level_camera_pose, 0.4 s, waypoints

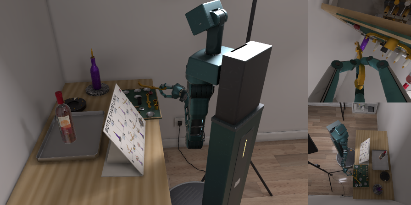R 33 798 1473, -86 9 50, -51 -8 -86, 3, tips 0 -6 149, 10 6 151, -10 6 151. Base. Camera 901, -1 52 85, 100 2 0
R508700618414509550449492414003t500500500i500500500m500500500 B500500500

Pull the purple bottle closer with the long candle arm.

R495688618409499542462458418028t500518488i465483470m535483469
